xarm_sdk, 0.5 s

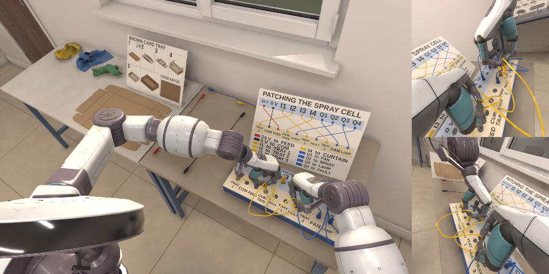R 619 -224 149, -16 12 -98, 71 71 -2, 0, tips 24 44 134, 28 65 136, 9 55 79. L 654 -100 103, -15 -12 -98, -71 70 2, 0, tips 24 -44 134, 28 -65 136, 9 -55 80. Base. Camera 165 -299 1084, 46 43 -78, 54 -83 -14
right.set_servo_cartesian([619.4, -223.6, 149.1, -178.6, -11.4, 134.6])
right.set_gripper_position(0)
right.move_thumb(23.9, 44.4, 133.9)
right.move_index(28.0, 65.0, 136.1)
right.move_middle(8.6, 55.1, 79.0)
left.set_servo_cartesian([653.8, -100.1, 103.4, 178.8, -11.1, -134.6])
left.set_gripper_position(0)
left.move_thumb(24.3, -44.4, 133.9)
left.move_index(27.7, -64.9, 136.2)
left.move_middle(8.6, -55.1, 79.6)
base.move(0.0, 0.0, 0.0)

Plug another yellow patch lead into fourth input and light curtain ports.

right.set_servo_cartesian([619.3, -223.5, 149.3, -178.6, -11.4, 134.6])
right.move_thumb(24.4, 49.9, 131.6)
right.move_index(28.8, 60.0, 133.4)
right.move_middle(8.6, 55.2, 79.0)
left.set_servo_cartesian([654.6, -103.5, 94.6, 178.8, -11.1, -134.6])
left.move_thumb(24.3, -48.6, 132.1)
left.move_index(28.8, -59.7, 133.3)
left.move_middle(8.6, -54.7, 79.7)
